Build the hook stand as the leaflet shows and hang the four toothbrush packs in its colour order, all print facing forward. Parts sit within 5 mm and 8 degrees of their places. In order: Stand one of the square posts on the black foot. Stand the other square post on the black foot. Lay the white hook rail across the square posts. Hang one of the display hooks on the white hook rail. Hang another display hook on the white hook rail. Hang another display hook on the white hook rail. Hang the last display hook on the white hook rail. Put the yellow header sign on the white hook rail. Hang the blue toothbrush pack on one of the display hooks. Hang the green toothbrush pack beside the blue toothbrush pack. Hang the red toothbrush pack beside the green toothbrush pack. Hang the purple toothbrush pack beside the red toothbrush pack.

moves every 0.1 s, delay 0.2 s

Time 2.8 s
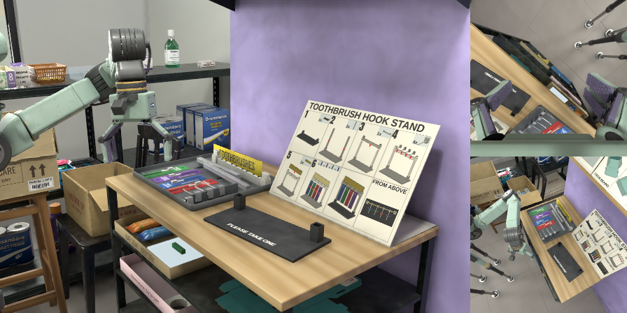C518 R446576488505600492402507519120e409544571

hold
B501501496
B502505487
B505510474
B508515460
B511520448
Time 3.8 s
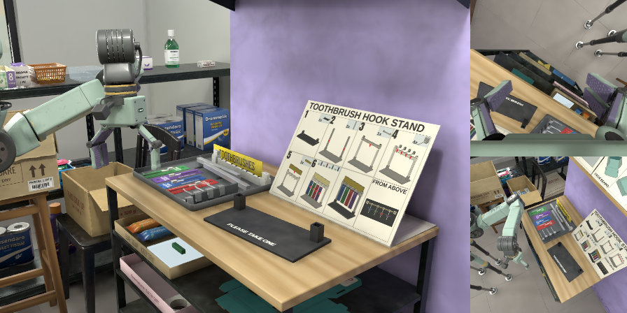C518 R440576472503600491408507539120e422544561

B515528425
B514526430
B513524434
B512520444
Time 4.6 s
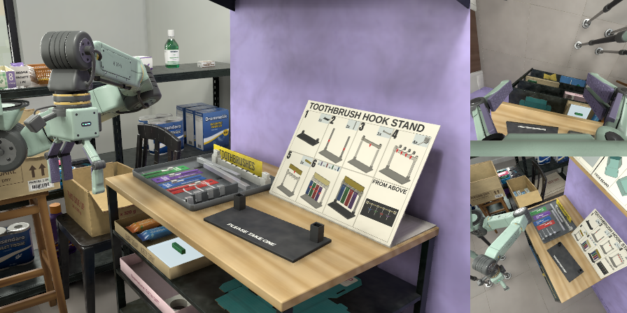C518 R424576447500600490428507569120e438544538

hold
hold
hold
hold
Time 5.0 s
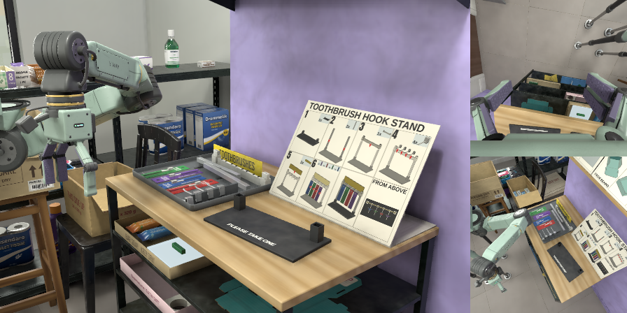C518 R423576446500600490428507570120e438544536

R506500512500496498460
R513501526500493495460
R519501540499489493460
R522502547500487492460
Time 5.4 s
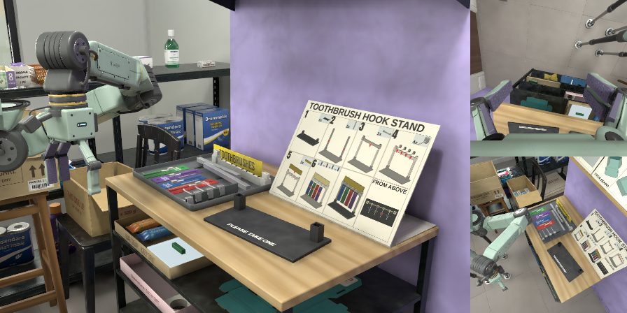C518 R426576451504599490425509566117e437544542

R524502550501485492460
R524503550502485493460
R524504551503485494460
R525505552503485494460
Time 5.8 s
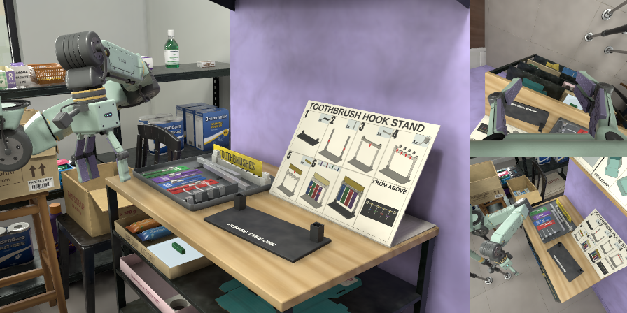C518 R436577471517598492415518550084e432544562

R525505552504485495460e481506536
R524506551505484496460
R523507549505484497463
R523508550505485497500e470489528
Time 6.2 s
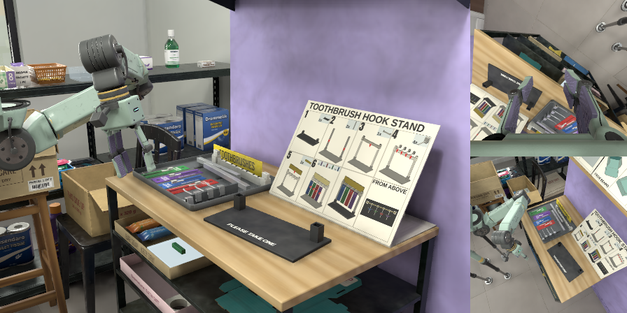C518 R446579493525597502408523530048e423546578

R524508551505485498500e469487526
R523508551505484499500
R523510549504485500500
R523512550505484501500
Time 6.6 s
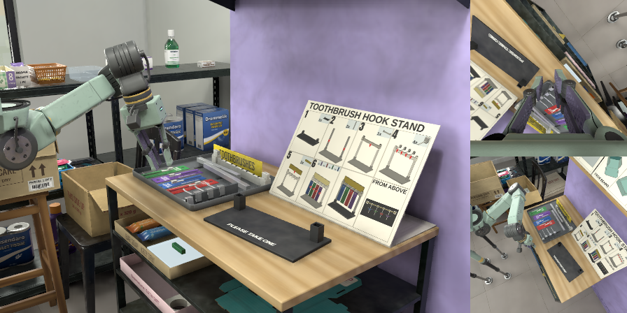C518 R456583514525596514404524511020e412544589

R523512550505484502500
R522512549504485502500
R522513549504485503500
R522514550504485503500
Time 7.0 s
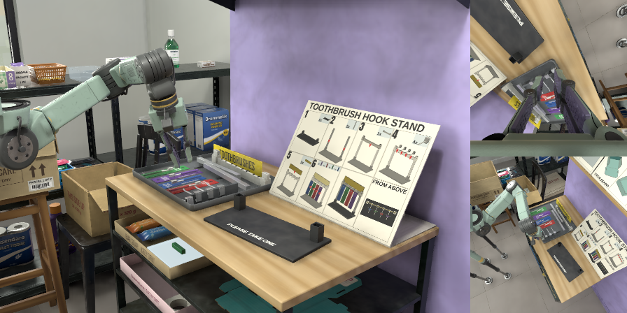C518 R467588535519595524403522490020e407546595

R522514548503486504500
R522515549503486505500
R522516548503486506500e504502498
R523517548503485506500e506497494
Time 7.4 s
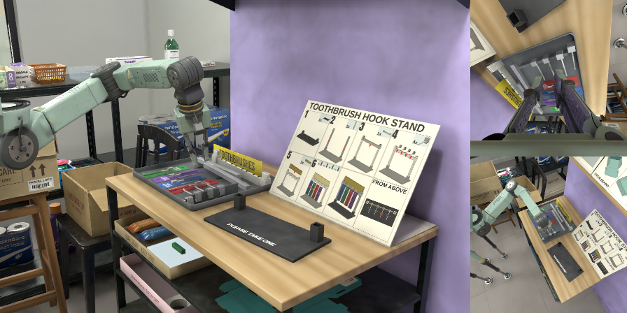C518 R475593553508595530405517472020e405547597

R522516546502486507500e511501492
R522517547502486508500
R522519547501487509500
R520520542501488508500e523511484
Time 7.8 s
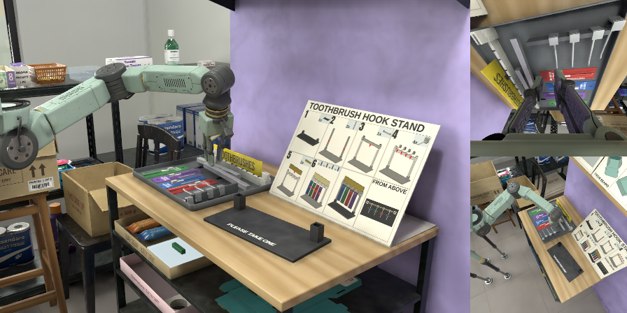C518 R485601577488594533413507451020e411549594

R513519526501493505500e516503486
R507517511501497502500
R502510502
hold
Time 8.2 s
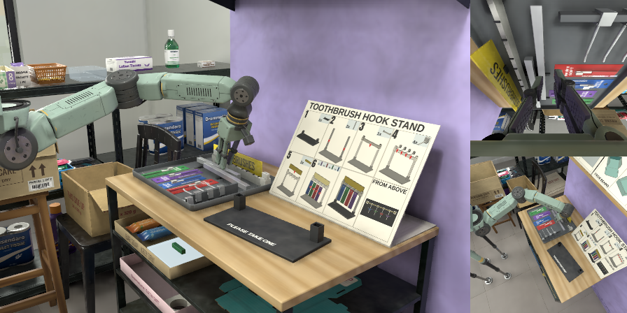C518 R491609589476592532420499441020e417553589

hold
hold
hold
R496503505
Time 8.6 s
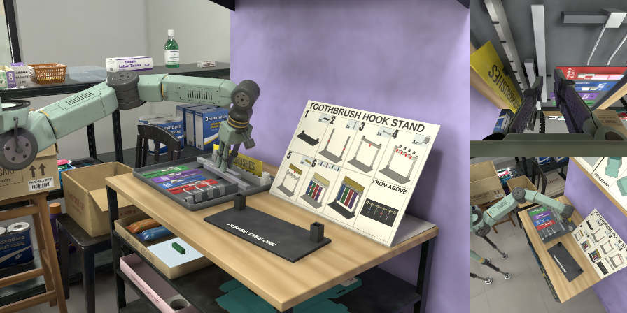C518 R491610589476592532419500441020e417553589

R491508509
R489512511
R491514508
R495512505
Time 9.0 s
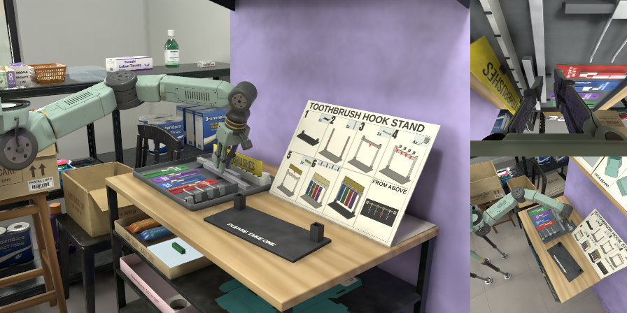C518 R488613592477592532419500441020e414554592

R498509501
R499504499
R498503498
R496503497
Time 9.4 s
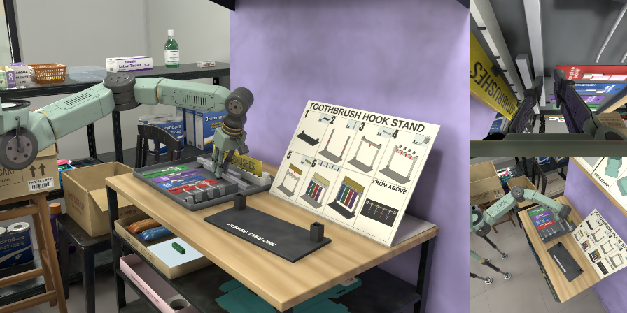C518 R487616593477592532419501441020e413555594

R494503496
R493503495
R493503495
R495503496
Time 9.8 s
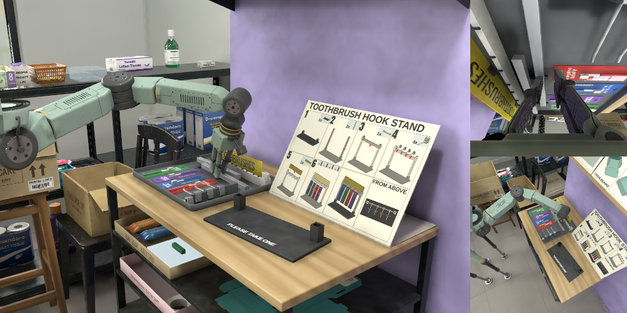C518 R485616592477592533419501441020e412554595

R498502498
R501497499
R504491499
R511486497
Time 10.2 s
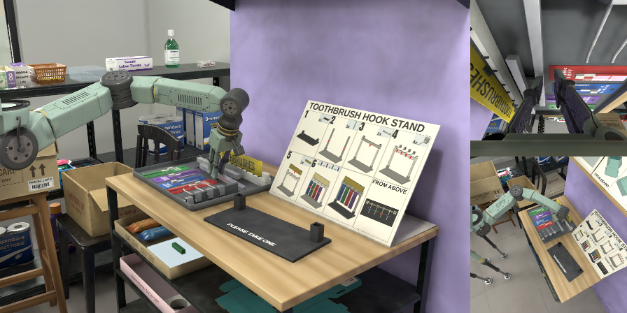C518 R484616591477592532419501441020e411554595

R518486495
R517491495
R512495496
R506497498
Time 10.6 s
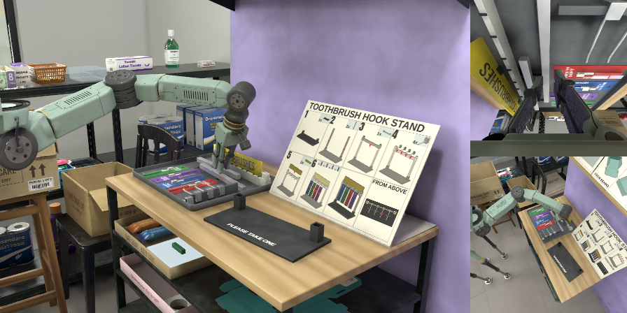C518 R490610589476592532420500441020e416553590

hold
hold
hold
R498505502
R496510503
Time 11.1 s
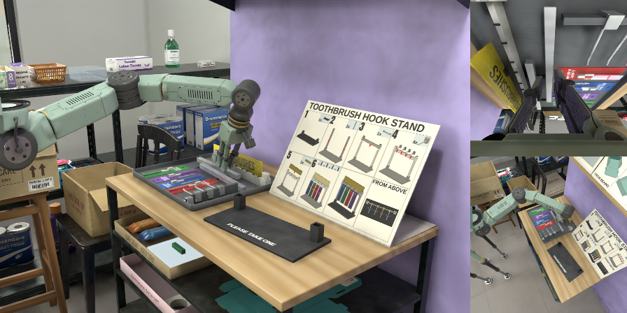C518 R491610589476592532419500441020e418553589

R495514505
R496515506
R496515505
R497514504
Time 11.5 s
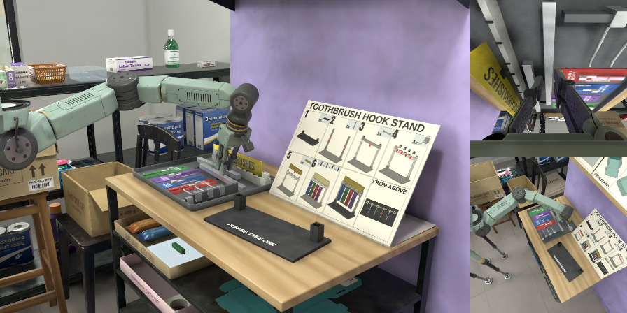C518 R490614590477592532419500441020e416555591

R497511503
R498508503
R499504502
R499502501
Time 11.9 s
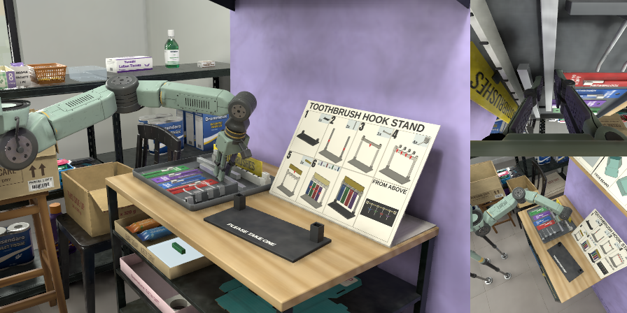C518 R489619592476592532419500441020e415557593

hold
R500501500500500500480
hold
hold
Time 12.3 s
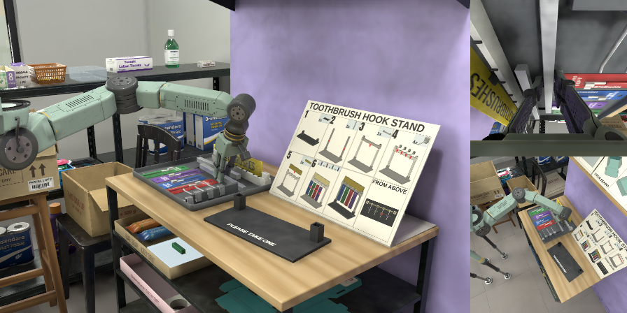C518 R488620592477592532419500441020e415557593

hold
hold
hold
hold
